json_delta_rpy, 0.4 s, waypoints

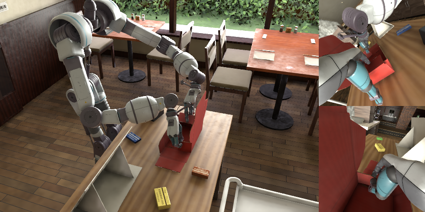R 728 -313 46, 37 0 -93, -1 -100 -1, 0, tips 24 50 132, 28 69 134, 9 56 79. L 710 -58 75, 15 -22 -96, 1 97 -22, 84, tips 21 14 152, 22 -127 153, 8 -54 93. Base. Camera 1057 -1508 1111, -30 78 -54, 94 35 -1

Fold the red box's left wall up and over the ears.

{"right": {"position": {"x": 0.4, "y": 0.2, "z": -1.3}, "rotation": {"roll": 0.1, "pitch": 0.0, "yaw": 0.0}, "thumb": {"thumb_x": 3.8, "thumb_y": 17.9, "thumb_z": -10.7}, "index": {"index_x": 3.8, "index_y": -17.9, "index_z": -12.0}, "middle": {"middle_x": 0.0, "middle_y": -0.5, "middle_z": 0.2}}, "left": {"position": {"x": 0.4, "y": 1.7, "z": -2.9}, "rotation": {"roll": 0.6, "pitch": 0.1, "yaw": 0.1}, "grip": 0.56, "thumb": {"thumb_x": 0.1, "thumb_y": 0.0, "thumb_z": 0.5}, "index": {"index_x": 1.0, "index_y": 13.0, "index_z": 3.0}, "middle": {"middle_x": 0.0, "middle_y": -0.7, "middle_z": -0.2}}}
